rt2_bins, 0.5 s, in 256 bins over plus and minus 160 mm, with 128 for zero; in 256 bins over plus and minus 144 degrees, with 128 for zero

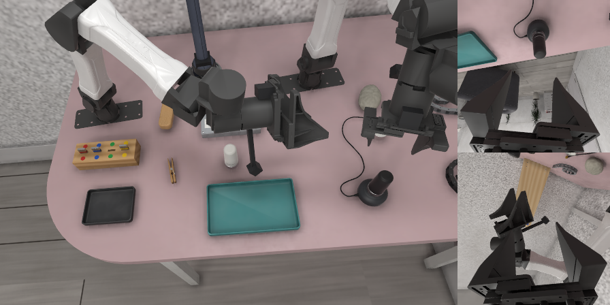R 353 192 208, -2 99 -11, -86 -8 -50, 75. L 402 336 178, 42 -12 -90, 49 87 12, 75. Camera 668 12 710, -50 2 -87, 15 99 -7

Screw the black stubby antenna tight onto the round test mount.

1 128 128 128 128 128 128 0 128 128 128 128 128 128 0
